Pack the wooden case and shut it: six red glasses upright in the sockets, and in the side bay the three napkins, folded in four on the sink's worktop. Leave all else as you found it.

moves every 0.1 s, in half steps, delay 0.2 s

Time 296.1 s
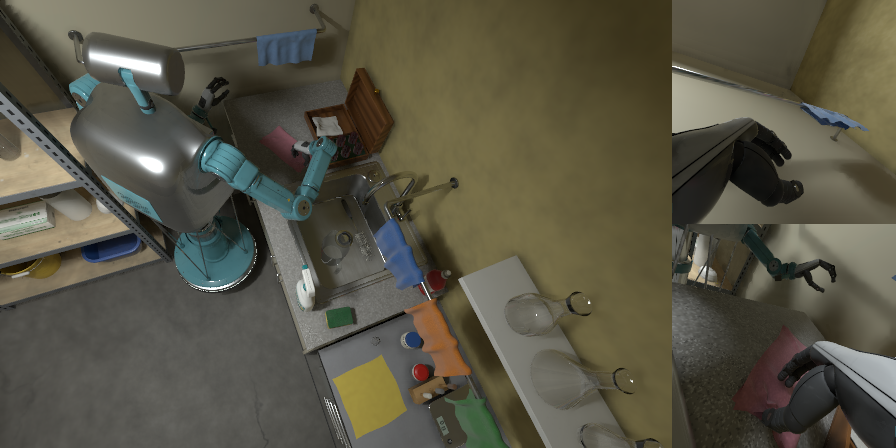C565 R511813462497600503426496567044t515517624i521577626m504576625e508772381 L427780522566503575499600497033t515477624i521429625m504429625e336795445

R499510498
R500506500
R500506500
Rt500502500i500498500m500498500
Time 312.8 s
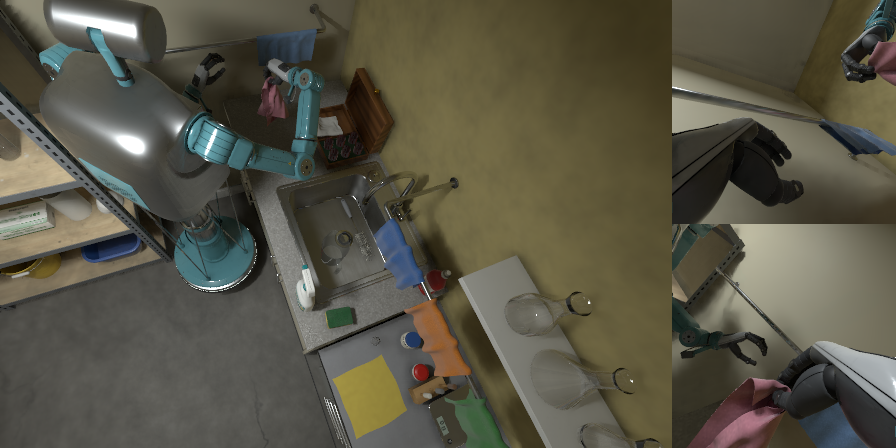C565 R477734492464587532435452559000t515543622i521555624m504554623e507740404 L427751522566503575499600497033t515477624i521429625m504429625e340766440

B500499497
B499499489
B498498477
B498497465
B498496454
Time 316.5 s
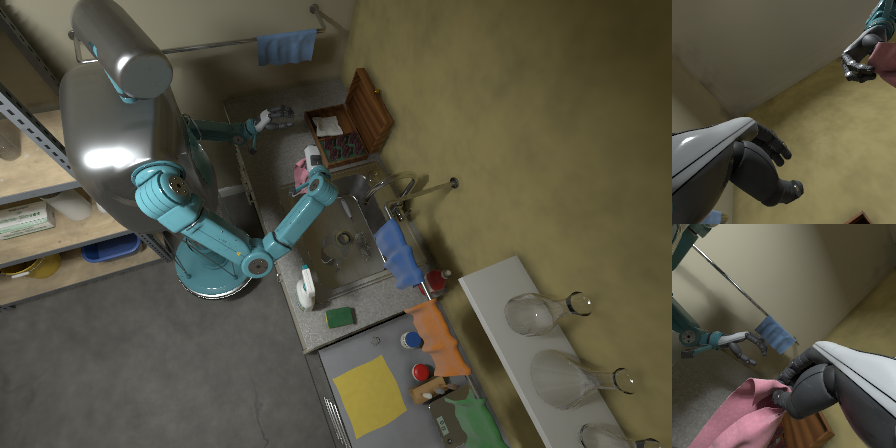C565 R516734408494587548490452587000t515543622i521555624m504554623e481740322 L498751463599503513497600498033t515477624i521429625m504429625e379766458

hold
hold
hold
hold
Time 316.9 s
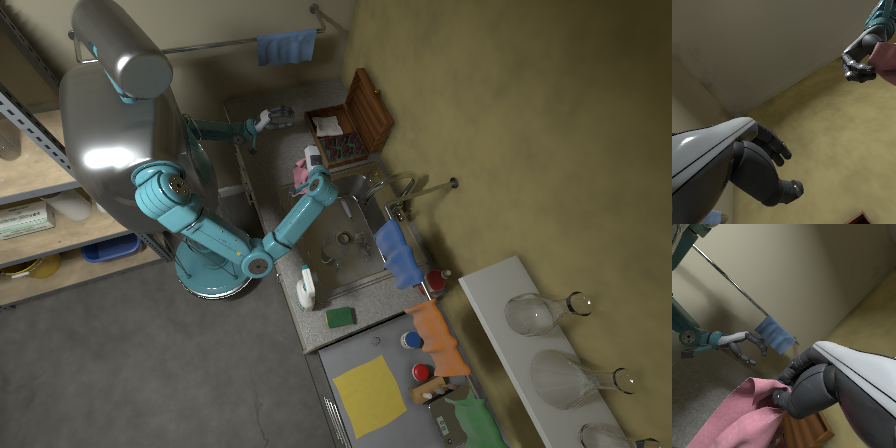C565 R516734408494587548490452587000t515543622i521555624m504554623e481740322 L498751463599503513497600498033t515477624i521429625m504429625e379766458

hold
hold
hold
hold
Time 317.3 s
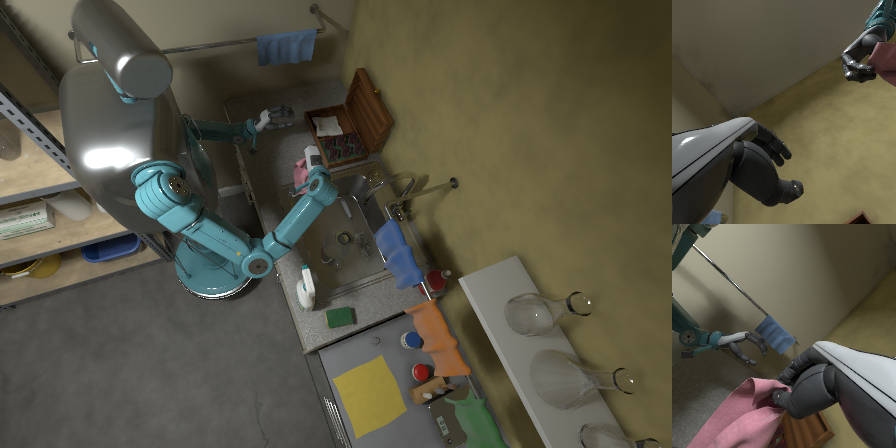C565 R516734408494587548490452587000t515543622i521555624m504554623e481740322 L498751463599503513497600498033t515477624i521429625m504429625e379766458

hold
hold
hold
hold
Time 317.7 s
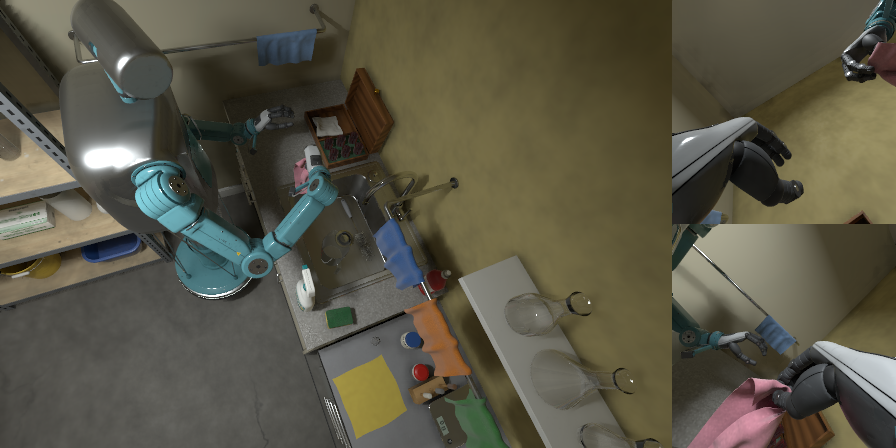C565 R516734408494587548490452587000t515543622i521555624m504554623e481740322 L498751463599503513497600498033t515477624i521429625m504429625e379766458

hold
hold
hold
hold
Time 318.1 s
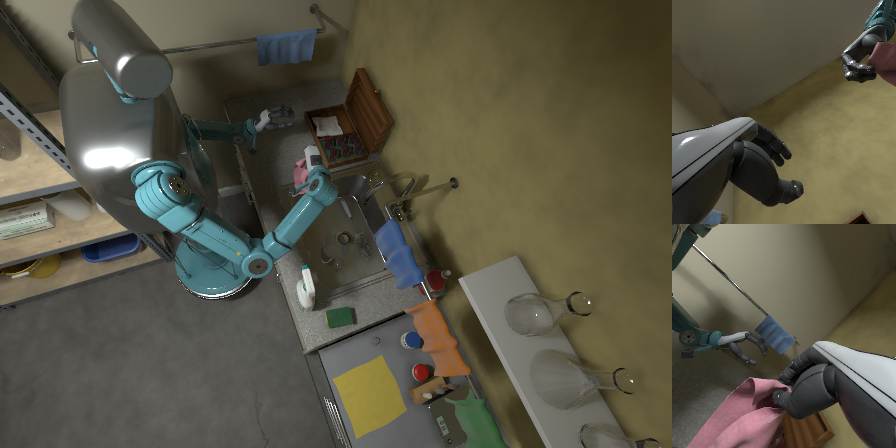C565 R516734408494587548490452587000t515543622i521555624m504554623e481740322 L498751463599503513497600498033t515477624i521429625m504429625e379766458

hold
hold
hold
hold
hold
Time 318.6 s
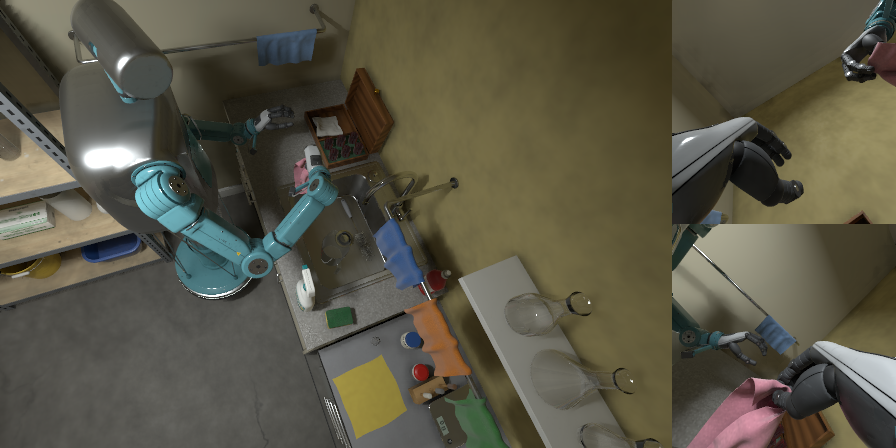C565 R516734408494587548490452587000t515543622i521555624m504554623e481740322 L498751463599503513497600498033t515477624i521429625m504429625e379766458

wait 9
R500500504 L497504499
R501498511 L495508498
R502496520500498500500 L492512498499498503500
R501496527 L491516496
R502496533501498497500 L488520495499496503500
R504496537501498497500 L485526494499496503500
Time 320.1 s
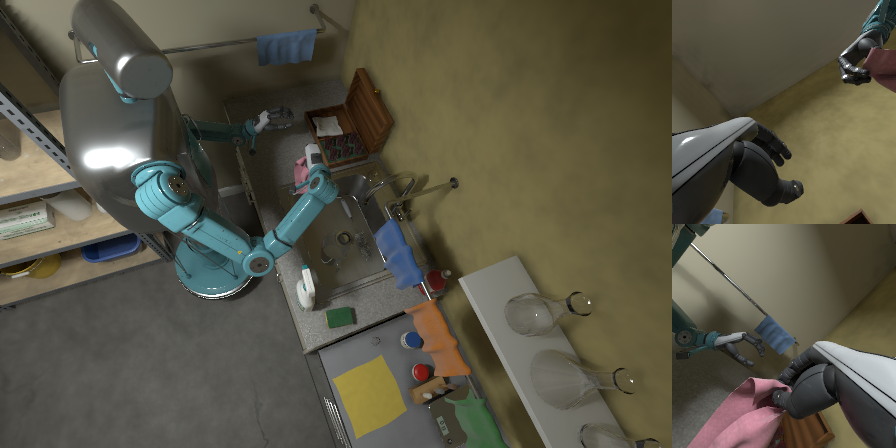C565 R516734410494587548490452587000t515543622i521555624m504554623e482739323 L497753462599504514496600498033t515477624i521429625m504429625e378766458

R503496542501496497500 L483528494499496503500
R505494545501496497500 L483530494499496503500
R506494547 L482532492498496505500
R505492545501496497500 L482532492
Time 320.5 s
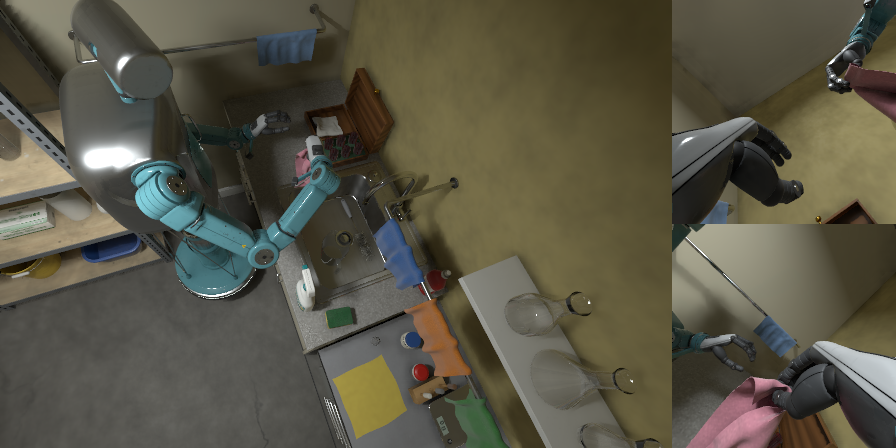C565 R517733418494587548487451586000t515543622i521555624m504554623e484739330 L494758461598506517495600497033t515477624i521429625m504429625e375766455

R505492545 L483532489497498504500
R503494546501496497500 L486532487497498504500
R503494546 L488532486498498505500
R505494545501498497500 L490532485500500504500
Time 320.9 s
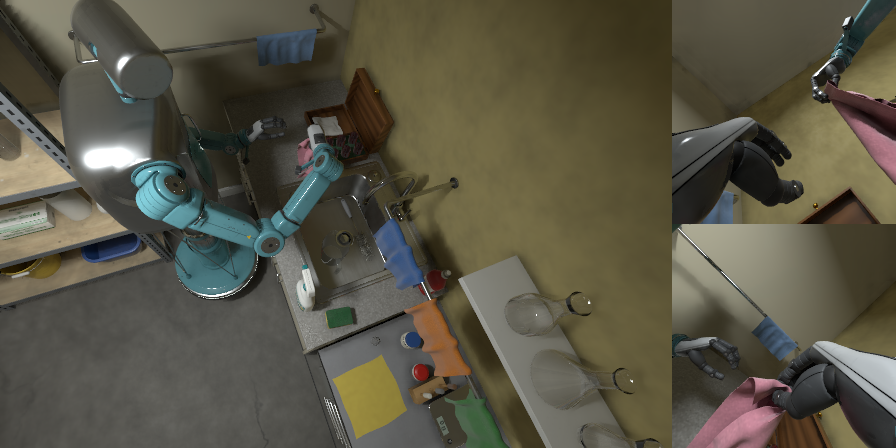C565 R518731427494587548484452586000t515543622i521555624m504554623e487736338 L490764460598509519492600496033t515477624i521429625m504429625e373766453

R506494547501496497500 L490530483499502503500
R506494547 L494530481497502504500
R505492545500498500500 L497530481
R504494541499498498500 L495526482499502503500
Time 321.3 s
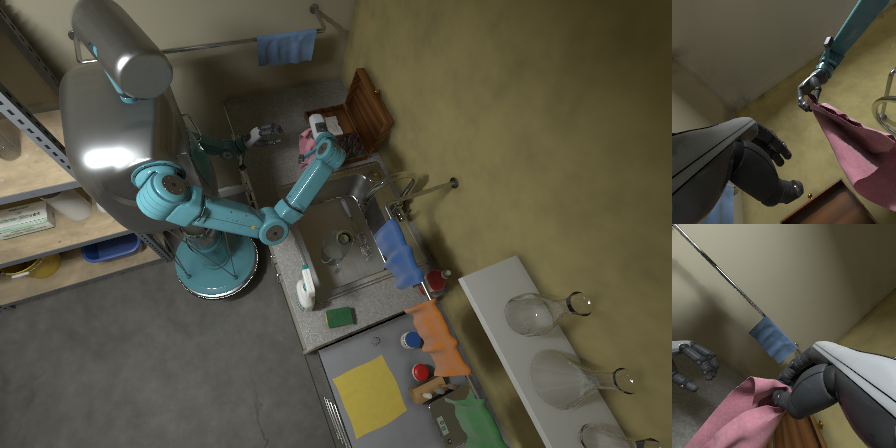C565 R519730437494587548481451585000t515543622i521555624m504554623e489734347 L487771456598512519489599495033t515477624i521429625m504429625e372766451

R503494537501496497500 L496524484500502504500
R503494535e508480523 L497522486
R503496530502498499500e509480516 L497518486499500503500
R503496526e508482514 L498516488499502503500
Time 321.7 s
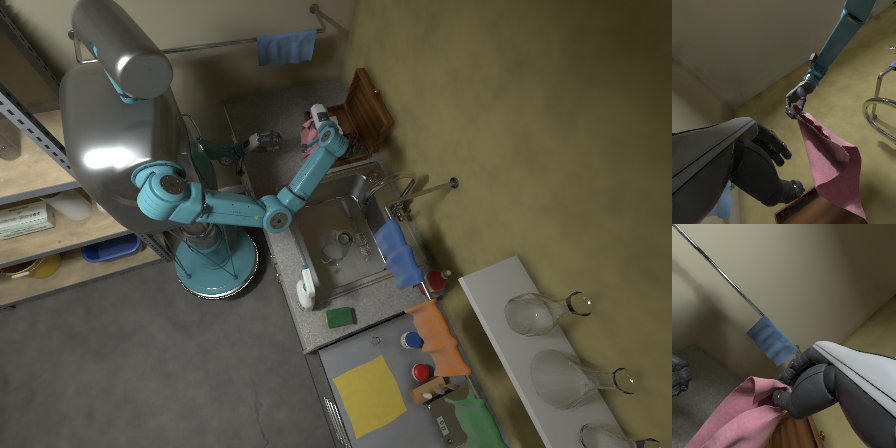C565 R520729446493587548478452585000t515543622i521555624m504554623e491730355 L487777453597514518486599495033t515477624i521429625m504429625e372766449

R501496522e505486513 L497514490
R501498518499500498500 L499510494498500501500
R501498513 L499508494498500501500
R502498508502498499500 L500506496
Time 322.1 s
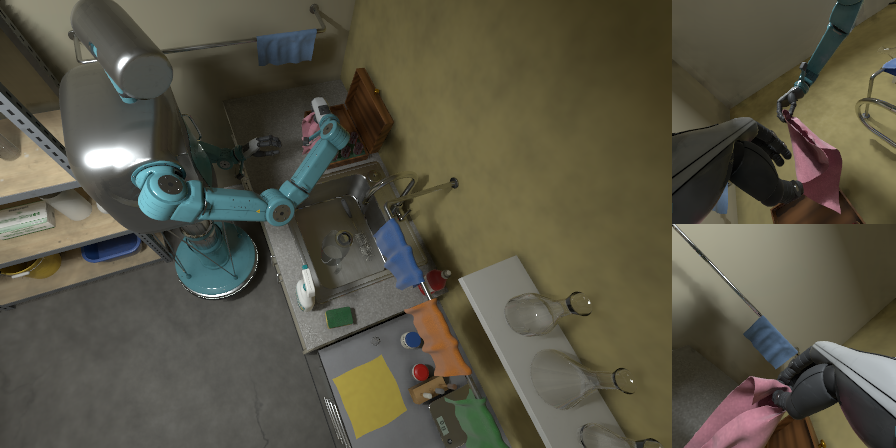C565 R520728452493587549477451584000t515543622i521555624m504554623e492726358 L486781450597516517485599494033t515477624i521429625m504429625e372766448

R502500503
R501500502500500500500
L499500498
hold
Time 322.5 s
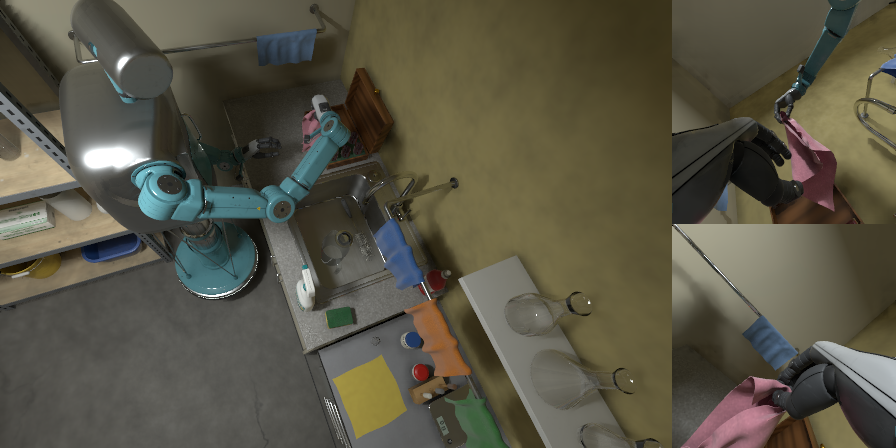C565 R520728454493587549476451584000t515543622i521555624m504554623e492725360 L486782449597516517484599494033t515477624i521429625m504429625e373766448

hold
hold
hold
hold
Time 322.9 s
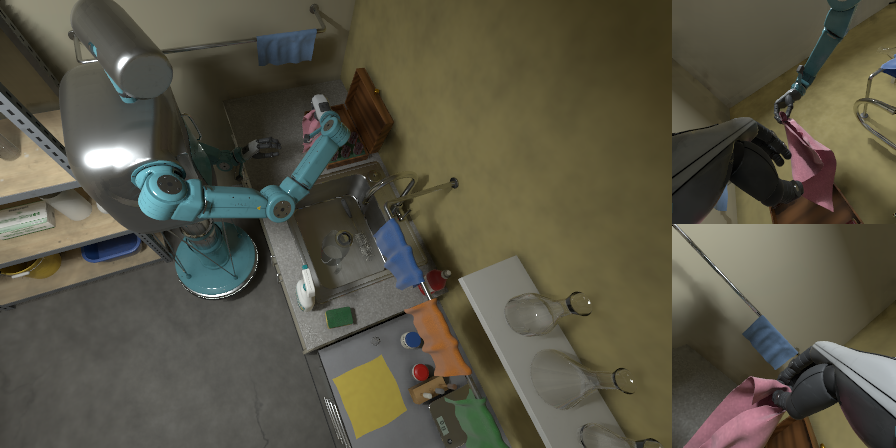C565 R520728454494587549476451584000t515543622i521555624m504554623e492725360 L486782449597517517484599494033t515477624i521429625m504429625e373766448

hold
hold
hold
hold
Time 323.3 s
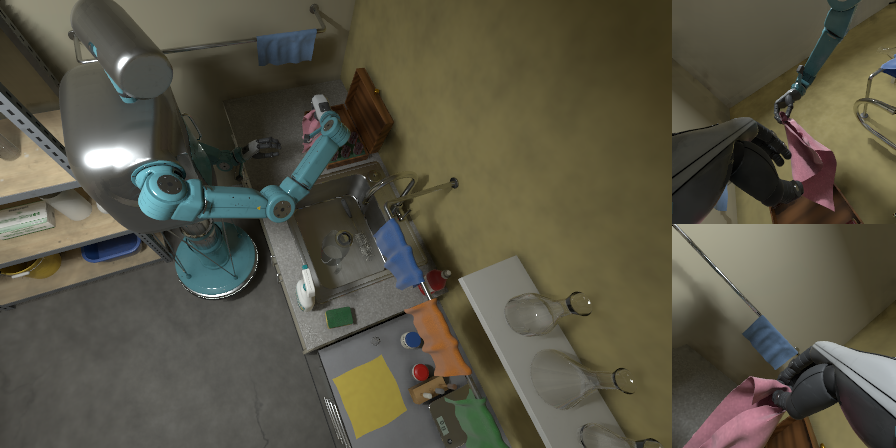C565 R520728454494587549476451584000t515543622i521555624m504554623e493725360 L486782449597517517484599494033t515477624i521429625m504429625e373766448

hold
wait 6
L503500501493500499500
L504500500487500498500
L508498498482498496500e510502494
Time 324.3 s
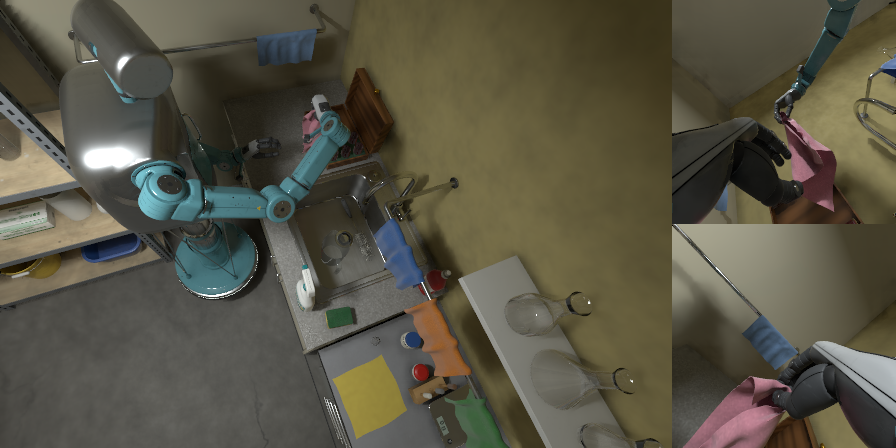C565 R520728454494587549476451584000t515543622i521555624m504554623e492725360 L486782449597517517484599493033t515477624i521429625m504429625e373766448

L508496498477496496500e513502502
L506496499484498495500e512502521
Le510504543
Le509504554
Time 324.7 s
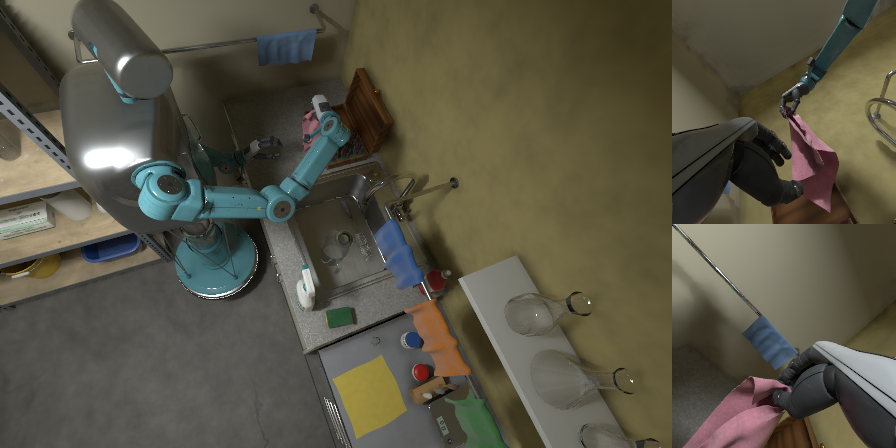C565 R521728454494587549476451584000t515543622i521555624m504554623e493725360 L487781448597516516487597479033t515477624i521429625m504429625e375766447

Le512500555
Le517498555
Le521496555
Le525494553
